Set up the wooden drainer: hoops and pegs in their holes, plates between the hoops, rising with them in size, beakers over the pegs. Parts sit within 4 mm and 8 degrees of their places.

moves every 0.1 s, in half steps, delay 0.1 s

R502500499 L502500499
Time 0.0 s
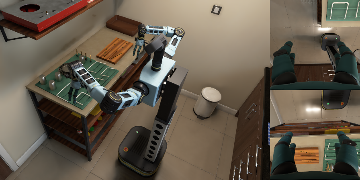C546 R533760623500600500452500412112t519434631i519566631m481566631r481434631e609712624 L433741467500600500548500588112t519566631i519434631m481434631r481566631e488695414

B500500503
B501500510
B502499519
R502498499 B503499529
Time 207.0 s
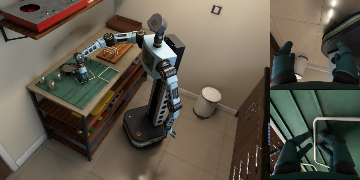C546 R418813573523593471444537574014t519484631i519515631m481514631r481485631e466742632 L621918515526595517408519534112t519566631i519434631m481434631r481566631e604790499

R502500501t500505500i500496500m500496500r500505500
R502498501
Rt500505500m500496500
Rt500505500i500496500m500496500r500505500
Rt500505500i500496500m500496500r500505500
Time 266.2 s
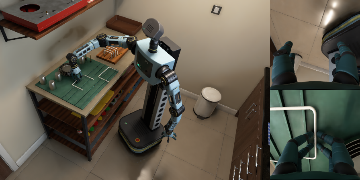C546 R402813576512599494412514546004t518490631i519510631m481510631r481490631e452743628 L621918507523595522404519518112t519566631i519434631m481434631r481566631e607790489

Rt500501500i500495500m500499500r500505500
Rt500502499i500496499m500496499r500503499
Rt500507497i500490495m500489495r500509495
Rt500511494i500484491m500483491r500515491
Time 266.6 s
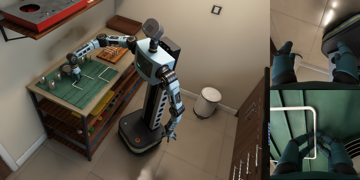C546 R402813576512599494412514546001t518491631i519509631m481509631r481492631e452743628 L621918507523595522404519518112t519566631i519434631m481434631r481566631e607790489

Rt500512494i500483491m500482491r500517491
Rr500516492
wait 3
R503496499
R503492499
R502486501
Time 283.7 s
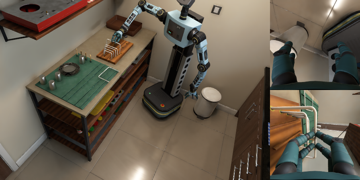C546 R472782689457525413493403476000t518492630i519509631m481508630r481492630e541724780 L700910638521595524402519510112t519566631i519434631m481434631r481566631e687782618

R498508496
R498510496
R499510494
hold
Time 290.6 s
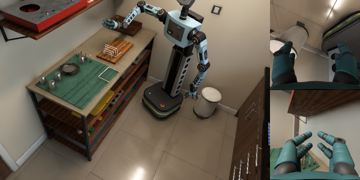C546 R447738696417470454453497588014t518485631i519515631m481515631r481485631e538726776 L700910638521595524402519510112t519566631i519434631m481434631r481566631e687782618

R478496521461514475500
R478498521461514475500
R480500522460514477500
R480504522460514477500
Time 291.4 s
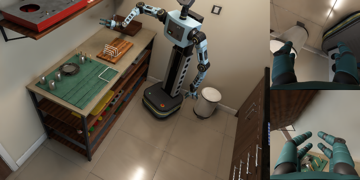C546 R440740704404480481473548584014t518485631i519515631m481515631r481485631e535728773 L700910638521595524402519510112t519566631i519434631m481434631r481566631e687782618

R489522519461516473500
R492524519462516474500
R494528515462516474500
R497530515462518474500
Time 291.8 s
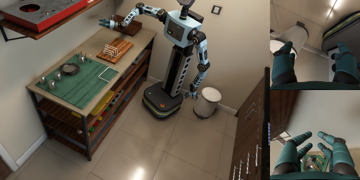C546 R438745707401491493489569572014t518485631i519515631m481515631r481485631e534729772 L700910638521595524402519510112t519566631i519434631m481434631r481566631e687782618

R498532513463518472500
R501534513463518472500e491498489
R503538509465518470500
R507540507465518470500
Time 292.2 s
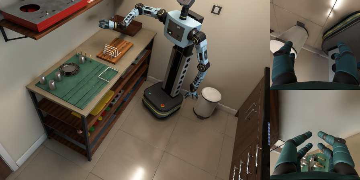C546 R437752710400509505510584554014t518485631i519515631m481515631r481485631e532730770 L700910638521595524402519510112t519566631i519434631m481434631r481566631e687782618

R511542505465518470500
R515542503466518469500
R518544498466518469500
R522546496467520467500
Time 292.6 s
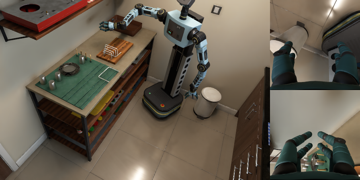C546 R439759710404525510527589536014t518485631i519515631m481515631r481485631e531730768 L700910638521595524402519510112t519566631i519434631m481434631r481566631e687782618

R526546494467520467500
R530546492468520465500
R532546488470518467500
R536544486471518465500
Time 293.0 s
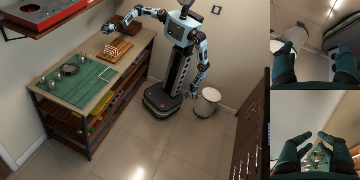C546 R443767709412545514547587515014t518485631i519515631m481515631r481485631e530732766 L700910638521595524402519510112t519566631i519434631m481434631r481566631e687782618

R540544484471518465500
R545542480470518462500
R549542478471518461500
R552538475474518460500
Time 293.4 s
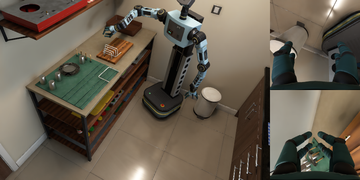C546 R450775706424564513564577495014t518485631i519515631m481515631r481485631e529732765 L700910638521595524402519510112t519566631i519434631m481434631r481566631e687782618

R555536473476518461500
R561532469477518460500
R563530469477516460500
R567524466478516458500
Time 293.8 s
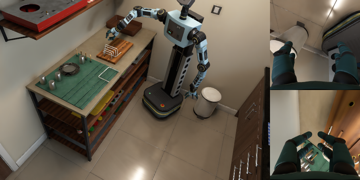C546 R460781701442581510578559478014t518485631i519515631m481515631r481485631e528734762 L700910638521595524402519510112t519566631i519434631m481434631r481566631e687782618

R573518465479514456500
R577512463480514455500
R580510463480514455500
R581506461483512454500
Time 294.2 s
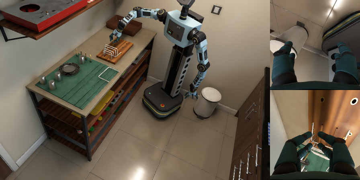C546 R473785694464593503587535465014t518485631i519515631m481515631r481485631e527735760 L700910638521595524402519510112t519566631i519434631m481434631r481566631e687782618

R582504462483510454500e494500488
R580506463485508455500
R573512465487508459500
R555528470490506469500
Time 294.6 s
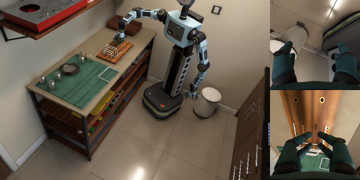C546 R486786687488599496591509458014t518485631i519515631m481515631r481485631e526735758 L700910638521595524402519510112t519566631i519434631m481434631r481566631e687782618

R532546476
R513552482497502491500
R504544488
R499528494
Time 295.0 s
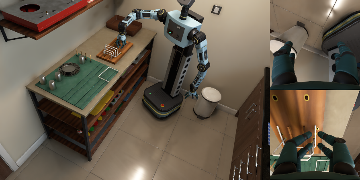C546 R490794684497600493590500457014t518485631i519515631m481515631r481485631e526738756 L700910638521595524402519510112t519566631i519434631m481434631r481566631e687782618

R501514498
hold
R502500501
hold
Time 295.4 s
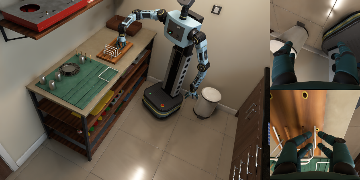C546 R489796683497600493590500457014t518485631i519515631m481515631r481485631e526739755 L700910638521595524402519510112t519566631i519434631m481434631r481566631e687782618

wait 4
R497524493
R495548487
R493562483
R495560482
R496546488
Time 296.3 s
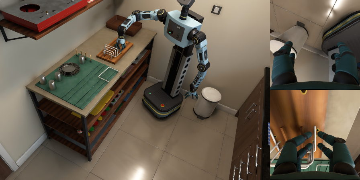C546 R488804681497600493590500457014t518485631i519515631m481515631r481485631e525743752 L700910638521595524402519510112t519566631i519434631m481434631r481566631e687782618

R500534493
R501520498
hold
hold
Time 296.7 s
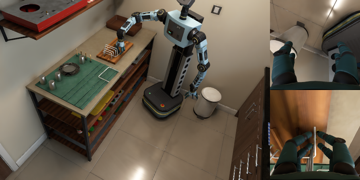C546 R488809680497600493590500457014t518485631i519515631m481515631r481485631e526744750 L700910638521595524402519510112t519566631i519434631m481434631r481566631e687782618

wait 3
R502500501
hold
hold
R502500501
hold
R503502500
hold
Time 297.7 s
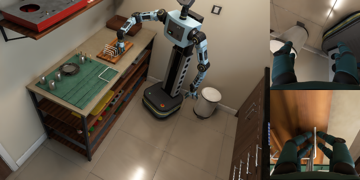C546 R488809680497600493590500457014t518485631i519514631m481515631r481485631e526745750 L700910638521595524402519510112t519566631i519434631m481434631r481566631e687782618

R502502501
R502502501
hold
R502498501t500501500
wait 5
R503500500503500500500t500503500i500497500m500496500r500504500
R503500500504498498500t500505500i500496500m500494500r500505500
R503500500504498498500t500505500i500496500m500494500r500505500
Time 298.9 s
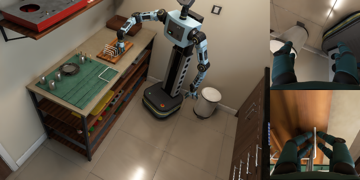C546 R488809680497600494590500457010t518487631i519513631m481513631r481487631e525745750 L700910638521595524402519510112t519566631i519434631m481434631r481566631e687782618

Rt500505500i500495500m500494500r500505500
Rt500505500i500495500m500494500r500505500
Rt500503500i500495500m500499499r500501500
Rt500502499i500498499m500496498r500503498
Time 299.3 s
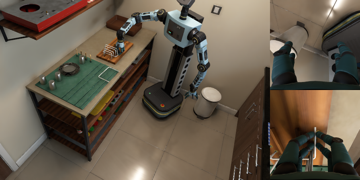C546 R488809680498600495590500457000t518492632i519509631m481509632r481490632e525745749 L700910638521595524402519510112t519566631i519434631m481434631r481566631e687782618

Rt500505498i500494497m500491496r500509496
Rt500506497i500493496m500489495r500510495
Rm500490496r500509496
hold
Ri500495498
hold
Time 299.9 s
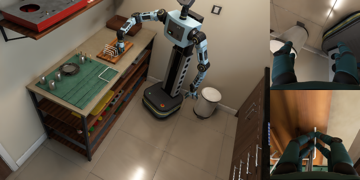C546 R488809680498600495590500457000t518494630i519506629m481508631r481491631e525745749 L700910638521595524402519510112t519566631i519434631m481434631r481566631e687782618

hold
R500502503
R504502505i500496498
R504502508
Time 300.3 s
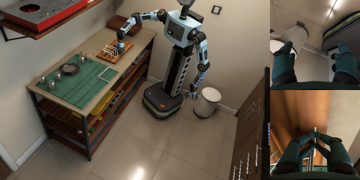C546 R488809680498600495590500457000t518495630i519505629m481504630r481495629e525745749 L700910638521595524402519510112t519566631i519434631m481434631r481566631e687782618

R505502511
R506502512
R506500512
R505500513
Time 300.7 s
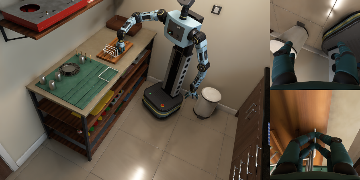C546 R489809681498600495591500457000t518495630i519506629m481504630r481494630e526744751 L700910638521595524402519510112t519566631i519434631m481434631r481566631e687782618

R505502513
hold
hold
R502500504
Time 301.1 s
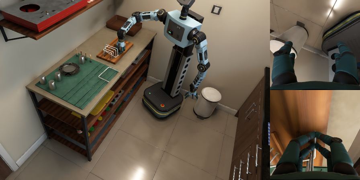C546 R489809683498600495591500457000t518495630i519506629m481505630r481494630e526744752 L700910638521595524402519510112t519566631i519434631m481434631r481566631e687782618

hold
hold
hold
hold
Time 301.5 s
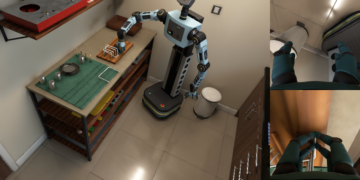C546 R489809683498600495590500457000t518495630i519505629m481505630r481494630e526744752 L700910638521595524402519510112t519566631i519434631m481434631r481566631e687782618

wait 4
R502498501
R502496501
hold
R502496501
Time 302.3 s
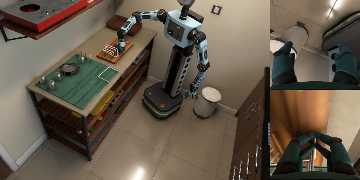C546 R489809683498600495590500457000t518495630i519505629m481504630r481494630e526744752 L700910638521595524402519510112t519566631i519434631m481434631r481566631e687782618

R502496501
R502494501i500495498m500493497r500506498
Rm500494497
R502494501
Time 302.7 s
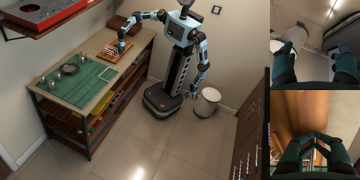C546 R489808683498600495590500457000t518494630i519506630m481505630r481493630e526744753 L700910638521595524402519510112t519566631i519434631m481434631r481566631e687782618

R502494501m500493497
Rt500505498i500493497m500491496r500508496
Ri500492497m500490496r500510496
Rt500506497i500491496m500490495
